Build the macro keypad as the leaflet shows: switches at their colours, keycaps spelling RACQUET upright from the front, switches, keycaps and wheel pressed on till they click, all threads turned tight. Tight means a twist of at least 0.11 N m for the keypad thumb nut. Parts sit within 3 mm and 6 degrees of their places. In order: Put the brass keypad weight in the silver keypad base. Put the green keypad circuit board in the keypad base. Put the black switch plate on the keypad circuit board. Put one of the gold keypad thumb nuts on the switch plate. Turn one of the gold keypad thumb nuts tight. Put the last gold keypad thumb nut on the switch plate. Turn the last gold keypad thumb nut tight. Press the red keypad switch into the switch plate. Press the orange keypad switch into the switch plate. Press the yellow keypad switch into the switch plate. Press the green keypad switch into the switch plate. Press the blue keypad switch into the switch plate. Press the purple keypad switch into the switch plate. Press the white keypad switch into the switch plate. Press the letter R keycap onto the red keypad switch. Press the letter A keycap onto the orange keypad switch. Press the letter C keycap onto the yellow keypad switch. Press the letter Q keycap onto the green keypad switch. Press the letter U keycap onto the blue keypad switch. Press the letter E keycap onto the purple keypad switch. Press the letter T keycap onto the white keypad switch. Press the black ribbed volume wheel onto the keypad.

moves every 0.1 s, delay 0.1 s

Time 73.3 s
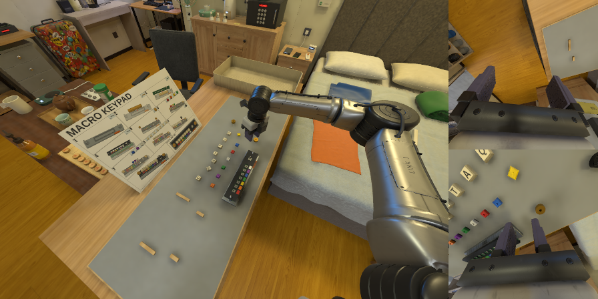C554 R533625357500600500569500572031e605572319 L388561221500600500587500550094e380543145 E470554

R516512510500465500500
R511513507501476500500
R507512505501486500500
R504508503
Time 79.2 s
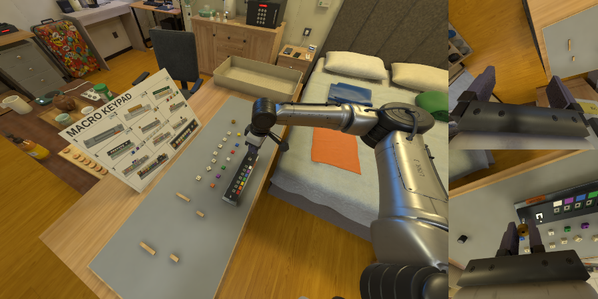C554 R531624338500600500445500417020e609571317 L388561221500600500587500550094e380543145 E470554

R499510501500499501500
R499507500
R500506500
R500506500
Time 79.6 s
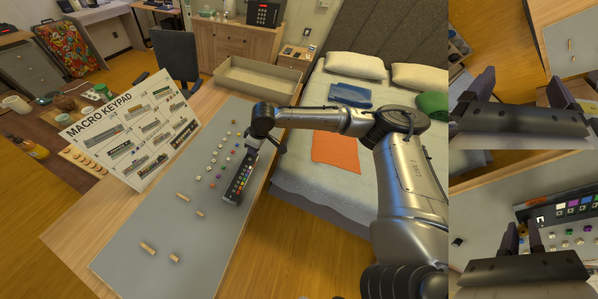C554 R530628338499600500446500416020e609572317 L388561221500600500587500550094e380543145 E470554

R500504500
R500502500
hold
hold
R500501500500525500500
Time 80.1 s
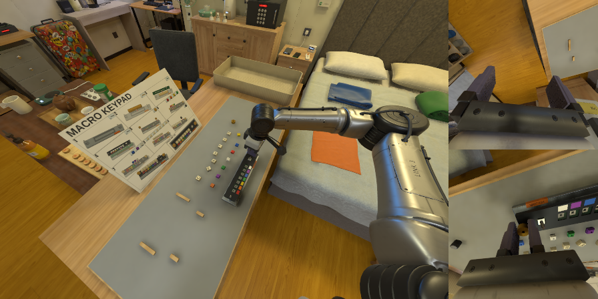C554 R531629338499600500446500416020e609573317 L388561221500600500587500550094e380543145 E470554

R500501500500550500500
R500501500500558500500e500500500
R500501500500558500500
R500501500500558500500
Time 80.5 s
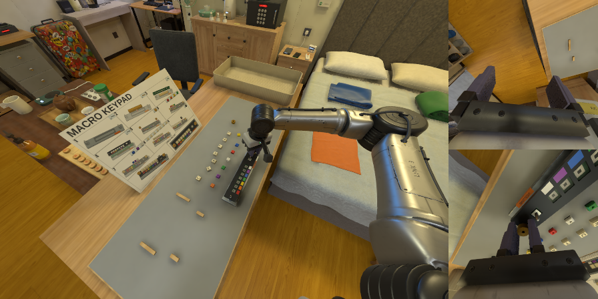C554 R531630338500600500402500481020e609574317 L388562221500600500587500550094e380543145 E470554

R500501500500559500500e498499501
R500501500500558500500
R500501500500558500500
R500501500499558500500
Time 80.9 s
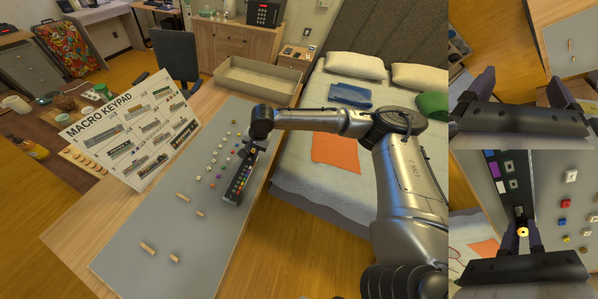C554 R530629338500600501424500565020e609574317 L388561221500600500587500550094e380543145 E470554

R500501500499558500500
R500501500500559500500e501498500
R500501500500559500500
R500501500500558500500
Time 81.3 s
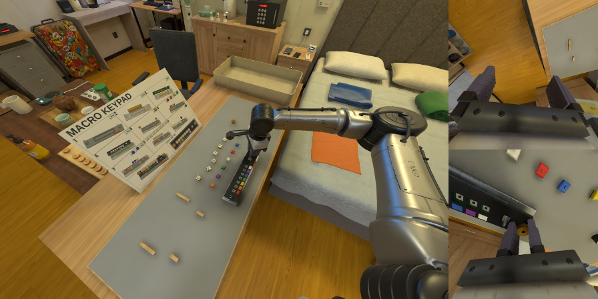C554 R530629338500600500502500600020e609573317 L388561221500600500587500550094e380543145 E470554

R500500500500558500500
R500500499499559500500
R500500499499559500500e500499500
R500500499499558500500
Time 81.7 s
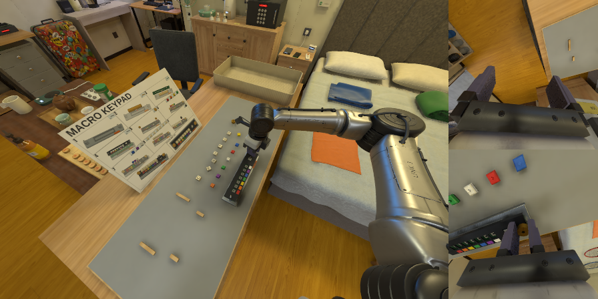C554 R530629338500600500579500561020e609575317 L388561221500600500587500550094e380543145 E470554

R500500499500558500500
R500500499500558500500
R500500499500558500500e500500500
R500500499499558500500
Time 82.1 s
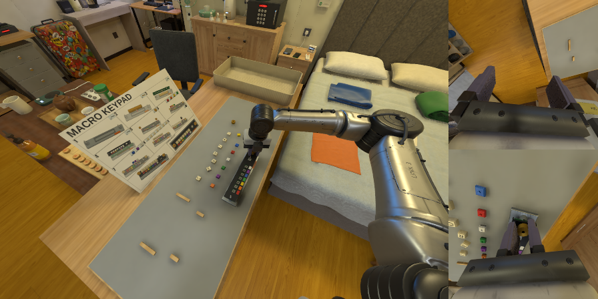C554 R531629338500600500597500477020e609575317 L388562221500600500587500550094e380543145 E470554

R500500499499558500500
R500500499500558500500e500500500
R500500499500555500500
R500500499500534500500
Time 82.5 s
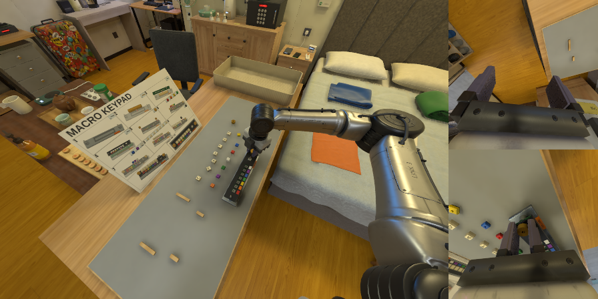C554 R531629338500600500546500411020e609575317 L388561221500600500587500550094e380543145 E470554

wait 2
R500500499500500500500
hold
R500500499500499500510
R500500499500499500507
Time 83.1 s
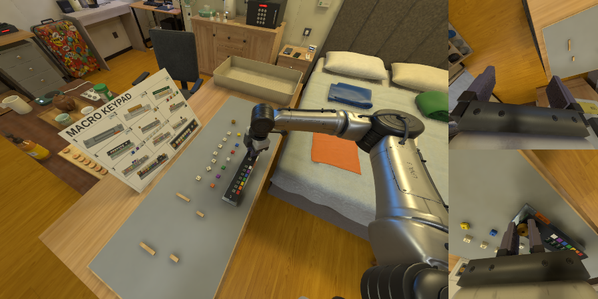C554 R531629338500600500536500407020e609576317 L388561221500600500587500550094e380543145 E470554

hold
hold
R500499500500498500500
R499492501500492500500
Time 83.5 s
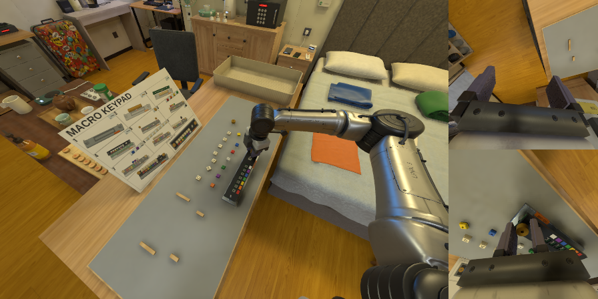C554 R531629338500600500537500407027e609576317 L388561221500600500587500550094e380543145 E470554

R499486501500482500500
R500490501500466500500
R500497500500452500500e501495500
R500500500500446500500
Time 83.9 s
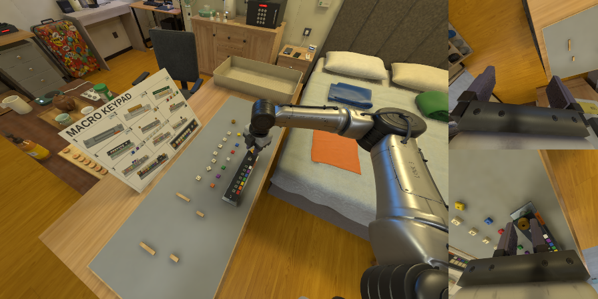C554 R530625338500600500576500435027e609574317 L388561221500600500587500550094e380543145 E470554

R500500500500445500500
R500501500500445500500
R500500500500445500500e501497500
R500500500500445500500
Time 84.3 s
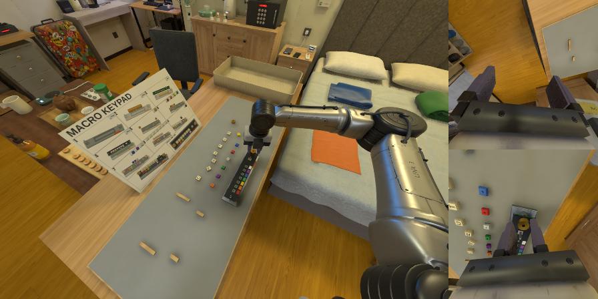C554 R530625338500600500599500514027e609573317 L388561221500600500587500550094e380543145 E470554

R500500500500445500500
R500500500500445500500
R500500500500445500500
R500500500500445500500e501496500
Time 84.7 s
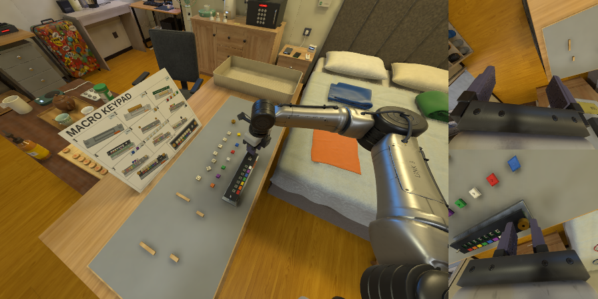C554 R530625338500600500555500583027e609574317 L388561221500600500587500550094e380543145 E470554

R500500500500446500500
R500500500500445500500
R500500500500445500500
R500500500500445500500
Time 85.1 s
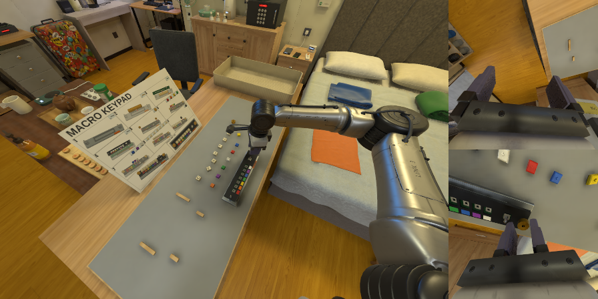C554 R530625338500600500476500597027e609573317 L388561221500600500587500550094e380543145 E470554

R500500500500445500500e501496500
R500500500500445500500
R500500500500445500500
R500500500500445500500
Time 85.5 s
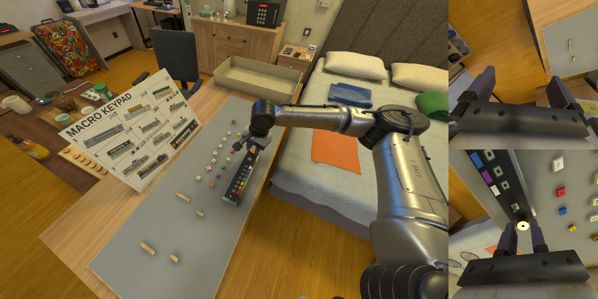C554 R530625338500600500412500547027e609573317 L388561221500600500587500550094e380543145 E470554

R500500500500445501500
R500500500500445501500e500497500
R500500500501445500500
R500499501501445500500
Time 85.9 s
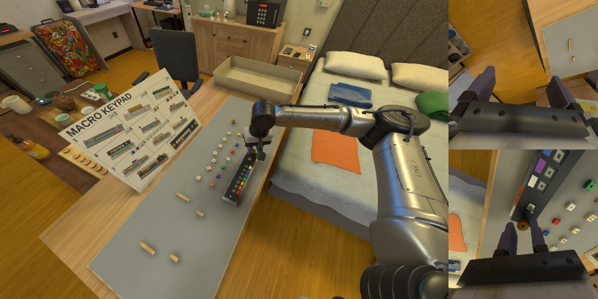C554 R530625338500600500406500466027e609572317 L388561221500600500587500550094e380543145 E470554

R500501500500447500500
R500507500500460500500
R500512500500475500500
R500509500500488500500
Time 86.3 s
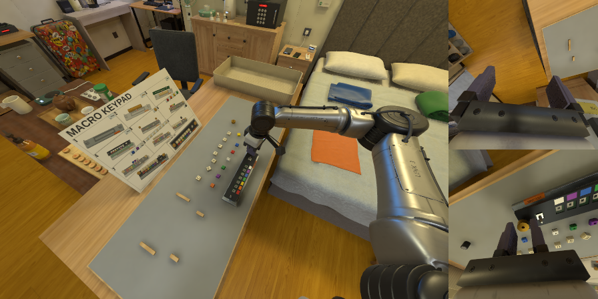C554 R530628338500600500443500418027e609574317 L388561221500600500587500550094e380543145 E470554

R500504500500497500492
R500501500
R500500500500500500500
hold
